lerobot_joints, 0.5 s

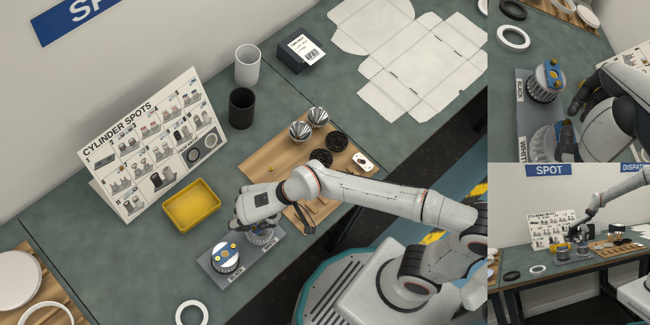R joints -17 -10 121 16 47 -60, 493 218 91, 0 -1 -100, 67 74 -1, 8, tips 24 46 154, 25 88 156, 9 62 105, -14 57 94, -31 56 84. Torso joints 325. Base. Camera 214 678 1566, 26 -36 -89, -76 -65 4
{"j1.pos": -16.6, "j2.pos": -10.1, "j3.pos": 121.0, "j4.pos": 16.0, "j5.pos": 46.5, "j6.pos": -60.4, "grip.pos": 6, "thumb_x.pos": 23.9, "thumb_y.pos": 45.6, "thumb_z.pos": 154.3, "index_x.pos": 25.1, "index_y.pos": 87.9, "index_z.pos": 156.2, "middle_x.pos": 9.1, "middle_y.pos": 61.8, "middle_z.pos": 104.9, "ring_x.pos": -13.8, "ring_y.pos": 57.3, "ring_z.pos": 93.9, "little_x.pos": -30.6, "little_y.pos": 55.6, "little_z.pos": 84.3, "t1.pos": 325.2, "forward.pos": 0.0, "left.pos": 0.0, "turn_left.pos": 0.0}

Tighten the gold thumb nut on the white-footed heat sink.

{"j1.pos": -13.9, "j2.pos": -7.3, "j3.pos": 119.0, "j4.pos": 21.9, "j5.pos": 52.8, "j6.pos": -78.3, "grip.pos": 5, "thumb_x.pos": 23.9, "thumb_y.pos": 45.7, "thumb_z.pos": 154.3, "index_x.pos": 24.7, "index_y.pos": 87.5, "index_z.pos": 156.0, "middle_x.pos": 9.0, "middle_y.pos": 61.3, "middle_z.pos": 104.8, "ring_x.pos": -13.9, "ring_y.pos": 57.3, "ring_z.pos": 93.7, "little_x.pos": -30.2, "little_y.pos": 55.8, "little_z.pos": 83.7, "t1.pos": 325.2, "forward.pos": 0.0, "left.pos": 0.0, "turn_left.pos": 0.0}
